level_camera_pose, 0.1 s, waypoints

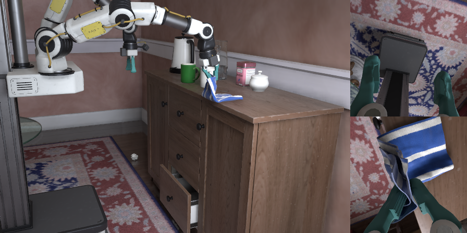R 155 219 1329, 25 96 11, 89 -27 38, 2. L -205 214 1550, 0 100 0, 39 0 -92, 72. Camera 1109, 0 28 96, 100 -1 0
R539555582525596511589473538002 L449554637500600500539500408072

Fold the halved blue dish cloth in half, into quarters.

R542555584518598507590480539000 L449553638500600500539500408072
